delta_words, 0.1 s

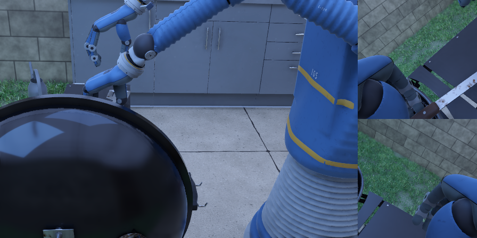R -243 539 1585, -3 100 -8, -99 -4 -10, 60, tips 26 32 198, 38 118 200, 7 118 200, -22 119 194. L -218 664 1334, 0 100 1, 99 0 -16, 17, tips 27 -51 198, 36 -96 199, 8 -93 199, -22 -89 193. Camera 1469, 2 44 90, 100 -5 0

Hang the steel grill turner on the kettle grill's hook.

R right 0 close 1t500500500i500500500m500500500r500500500 L right 5 up 18 away 1 tipaway 0 close 15t503469489i500519493m500509496r500503499
